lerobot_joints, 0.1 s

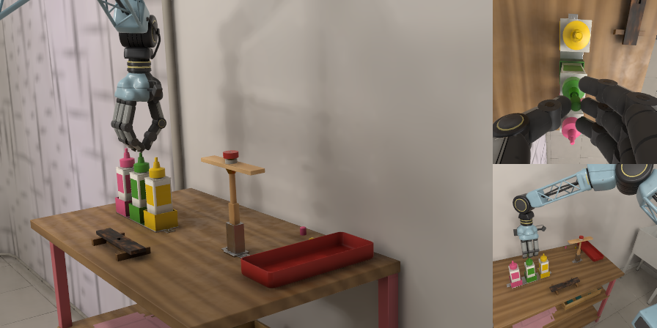R joints -17 57 38 72 -31 64 -131, 692 510 209, -6 1 -100, -99 -13 6, 11, tips 0 -17 176, 30 13 177, 0 17 179, -30 12 177. Torso joints 583. Camera 165 -1229 516, 42 88 -21, 90 -44 -5
{"j1.pos": -17.5, "j2.pos": 56.7, "j3.pos": 37.8, "j4.pos": 72.4, "j5.pos": -31.5, "j6.pos": 63.7, "j7.pos": -130.6, "grip.pos": 7, "thumb_x.pos": 0.0, "thumb_y.pos": -16.7, "thumb_z.pos": 175.7, "index_x.pos": 30.3, "index_y.pos": 13.1, "index_z.pos": 177.2, "middle_x.pos": 0.0, "middle_y.pos": 17.2, "middle_z.pos": 178.6, "ring_x.pos": -30.3, "ring_y.pos": 12.4, "ring_z.pos": 177.0, "t1.pos": 583.0}

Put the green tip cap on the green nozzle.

{"j1.pos": -17.5, "j2.pos": 56.9, "j3.pos": 37.7, "j4.pos": 72.6, "j5.pos": -31.6, "j6.pos": 63.4, "j7.pos": -130.5, "grip.pos": 0, "thumb_x.pos": 0.0, "thumb_y.pos": -13.7, "thumb_z.pos": 174.8, "index_x.pos": 30.3, "index_y.pos": 13.5, "index_z.pos": 176.7, "middle_x.pos": 0.0, "middle_y.pos": 11.4, "middle_z.pos": 176.7, "ring_x.pos": -30.3, "ring_y.pos": 13.1, "ring_z.pos": 176.9, "t1.pos": 583.0}
